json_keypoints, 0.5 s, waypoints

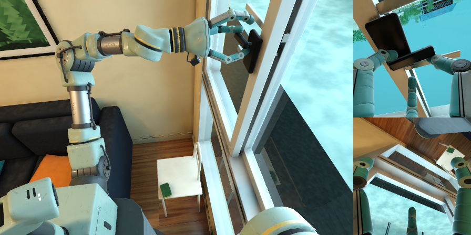R 422 -98 1453, 0 0 -100, 0 100 0, 142, tips 0 -82 147, 71 41 147, -71 41 147. L 526 358 1676, 100 0 1, 0 98 -21, 60, tips 0 36 147, 36 -17 147, -33 -19 147. Camera 324 -108 1936, 3 64 -77, 99 -10 -5
{"right": {"points": [421.7, -97.9, 1573.2, 421.6, -178.9, 1453.2, 421.6, -16.8, 1453.3], "thumb": [0.0, -81.8, 146.7], "index": [70.7, 40.8, 146.7], "middle": [-70.7, 40.8, 146.7]}, "left": {"points": [405.7, 358.7, 1675.4, 525.8, 397.3, 1667.5, 525.6, 319.6, 1684.6], "thumb": [0.0, 36.3, 146.7], "index": [35.6, -17.2, 146.9], "middle": [-32.6, -18.6, 146.9]}}

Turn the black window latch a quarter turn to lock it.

{"right": {"points": [422.5, -97.5, 1573.7, 422.5, -178.5, 1453.6, 422.4, -16.4, 1453.7]}, "left": {"points": [407.9, 360.5, 1653.9, 528.0, 384.5, 1624.2, 527.8, 335.9, 1683.9], "thumb": [0.0, 37.9, 146.5], "index": [28.8, -20.3, 146.0], "middle": [-32.2, -18.5, 146.8]}}
